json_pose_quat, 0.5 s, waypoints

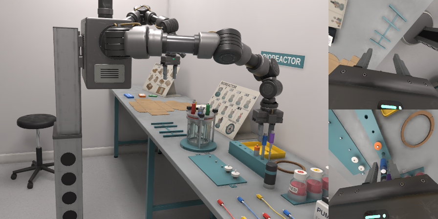R 655 -359 151, 0 0 -100, 98 -17 0, 30. L 455 306 308, 0 0 -100, -92 -39 0, 60. Base. Camera -116 -1385 552, 30 92 -24, 95 -30 5
{"right": {"position": [0.655, -0.359, 0.151], "rotation": [0.000, 0.766, 0.643, 0.000], "gripper": 0.030}, "left": {"position": [0.455, 0.306, 0.308], "rotation": [0.001, 0.834, -0.552, 0.000], "gripper": 0.060}, "base": [0.000, 0.000, 0.000]}

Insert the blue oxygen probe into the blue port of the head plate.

{"right": {"position": [0.654, -0.359, 0.152], "gripper": 0.008}}
